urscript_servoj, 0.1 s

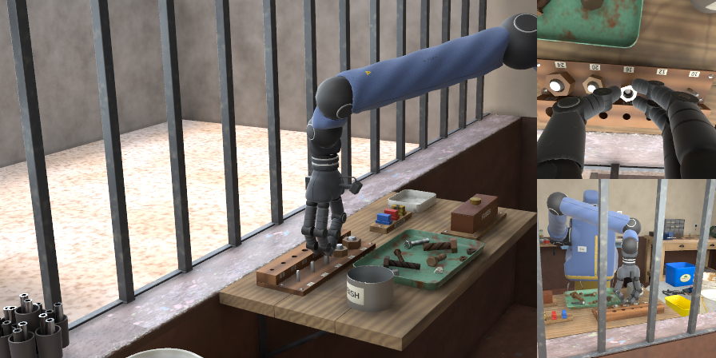R joints 118 -9 -115 71 -71 35 61, 801 257 59, 0 0 -100, -33 95 0, 16, tips 0 -19 176, 15 17 178, -15 21 178. Torso joints 510. Base. Camera -481 1350 684, 78 -57 -27, -60 -80 -4
servoj([2.0524, -0.1623, -2.0067, 1.2364, -1.2373, 0.6128, 1.0646])
rq_move(228)
set_thumb([0.000, -0.019, 0.176])
set_index([0.015, 0.017, 0.178])
set_middle([-0.015, 0.021, 0.178])
set_torso([0.510])
set_base([0.000, 0.000, 0.0000])

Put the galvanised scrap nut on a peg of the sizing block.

servoj([2.0459, -0.1615, -2.0072, 1.2386, -1.2341, 0.6057, 1.0670])
rq_move(253)
set_thumb([0.000, -0.008, 0.172])
set_index([0.015, 0.009, 0.175])
set_middle([-0.015, 0.010, 0.175])
